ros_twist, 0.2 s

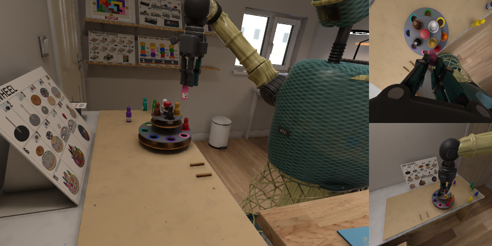R 597 -104 1147, -1 -1 -100, -86 -51 1, 16. Camera 882 577 1282, -36 -86 -38, -93 35 9

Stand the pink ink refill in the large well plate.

twist: {linear: {x: 0.000, y: 0.127, z: -0.143}, angular: {x: 0.01, y: -0.02, z: 0.21}}
gripper: {position: 0.009}
